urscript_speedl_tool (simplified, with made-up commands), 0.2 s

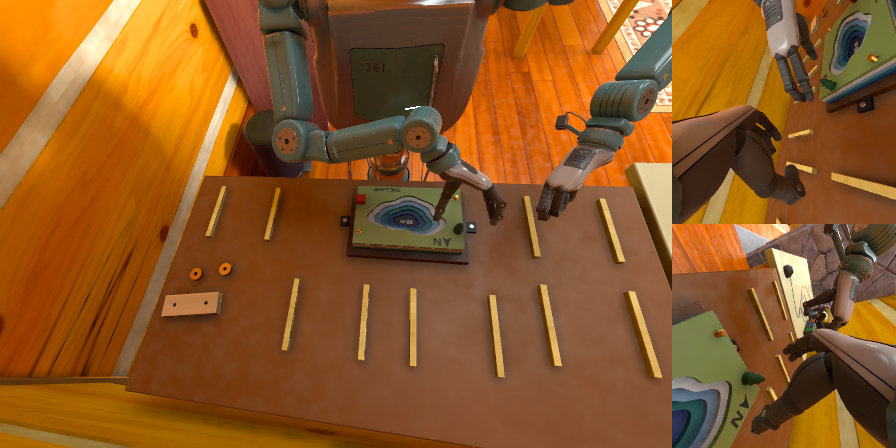R 209 602 307, -2 85 -52, 99 -4 -11, 96, tips 15 -11 123, 24 105 125, 6 102 126. L 373 583 291, 6 89 -46, 78 24 57, 28, tips 16 -17 107, 16 -76 107, 6 -43 74. Base. Camera 722, -11 89 45, 99 12 0

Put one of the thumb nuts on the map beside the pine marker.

right: speedl(in_tool([0.000, 0.000, 0.000, 0.00, 0.00, 0.00]), a=5)
right: rq_move(0)
right: set_thumb([0.000, 0.000, 0.000])
right: set_index([0.000, 0.000, 0.000])
right: set_middle([0.000, 0.000, 0.000])
left: speedl(in_tool([0.000, 0.000, 0.000, 0.00, 0.00, 0.00]), a=5)
left: rq_move(181)
left: set_thumb([0.000, 0.000, 0.000])
left: set_index([0.000, 0.000, 0.000])
left: set_middle([0.000, 0.000, 0.000])
set_base([0.000, 0.000, 0.00])
